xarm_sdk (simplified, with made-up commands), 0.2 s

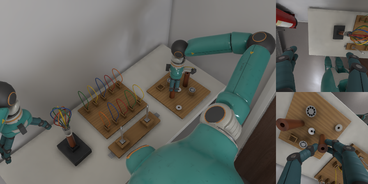R 363 -442 98, 1 0 -100, -59 80 -1, 16, tips 0 -17 145, 12 15 146, -12 17 146. L 430 209 352, 2 1 -100, 0 -100 -1, 126, tips 0 75 145, 12 -74 147, -12 -74 147. Base. Camera -105 275 1155, 42 -43 -80, -72 -70 0
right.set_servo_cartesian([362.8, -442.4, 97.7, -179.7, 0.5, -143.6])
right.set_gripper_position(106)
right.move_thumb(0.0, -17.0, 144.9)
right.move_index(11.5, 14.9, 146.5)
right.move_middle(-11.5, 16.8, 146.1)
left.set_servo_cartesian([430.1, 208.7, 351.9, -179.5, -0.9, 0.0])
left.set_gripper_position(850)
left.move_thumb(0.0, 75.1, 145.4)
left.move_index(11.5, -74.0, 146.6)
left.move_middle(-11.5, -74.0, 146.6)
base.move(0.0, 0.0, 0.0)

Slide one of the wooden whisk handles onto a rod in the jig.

right.set_servo_cartesian([362.8, -442.4, 116.7, -179.7, 0.5, -143.6])
right.set_gripper_position(7)
right.move_thumb(0.0, -6.3, 140.5)
right.move_index(11.5, 6.3, 143.0)
right.move_middle(-11.5, 10.2, 143.8)
left.set_servo_cartesian([430.1, 209.0, 351.8, -179.5, -0.9, 0.0])
base.move(-0.1, -0.2, 0.0)
